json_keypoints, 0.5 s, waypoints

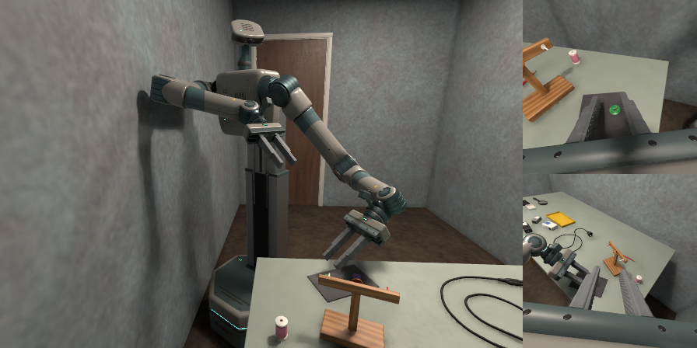R 399 469 335, 29 80 -53, 94 -34 0, 39. L 388 629 63, 73 -38 -57, -46 -89 -1, 39. Camera 1018 867 503, -75 -60 -27, -62 78 -1
{"right": {"points": [364.6, 373.4, 399.0, 371.7, 478.9, 335.0, 426.8, 459.1, 335.3]}, "left": {"points": [300.7, 674.3, 131.4, 374.4, 602.8, 62.7, 401.9, 655.0, 63.1]}}

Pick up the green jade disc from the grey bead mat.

{"right": {"points": [368.4, 373.8, 376.6, 374.5, 479.2, 312.4, 429.8, 459.8, 312.6]}, "left": {"points": [301.3, 676.5, 121.7, 371.6, 601.8, 52.9, 401.1, 652.9, 52.8]}}
